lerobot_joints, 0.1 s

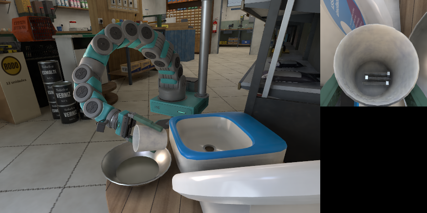R joints -3 17 16 23 47 26 126, 573 215 467, -9 96 -27, 9 -26 -96, 72. Torso joints 146. Camera 983 490 775, -79 -49 -37, -52 86 -3
{"j1.pos": -3.5, "j2.pos": 16.6, "j3.pos": 15.7, "j4.pos": 22.8, "j5.pos": 47.0, "j6.pos": 26.2, "j7.pos": 126.0, "grip.pos": 90, "t1.pos": 145.5}

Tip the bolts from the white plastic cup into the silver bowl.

{"j1.pos": -3.0, "j2.pos": 16.7, "j3.pos": 16.4, "j4.pos": 23.5, "j5.pos": 49.3, "j6.pos": 25.9, "j7.pos": 130.9, "grip.pos": 86, "t1.pos": 145.5}
